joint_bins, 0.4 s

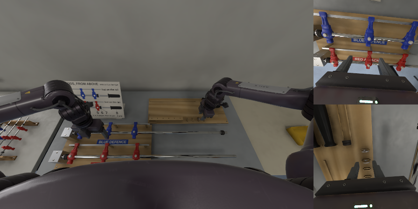R joints 85 52 -117 90 -59 -3 38, 472 -307 58, 0 0 -100, -100 0 0, 39. L joints 104 77 -120 130 -80 -1 -39, 298 302 170, -15 -1 -99, 0 -100 1, 80. Torso joints 822. Base. Head 0 56. Camera 126 0 712, 56 0 -83, 0 -100 0

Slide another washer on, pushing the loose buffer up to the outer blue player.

118 123 127 119 137 126 125 91 128 128 128 128 128 128 128 186 128 128 128 128 128 128
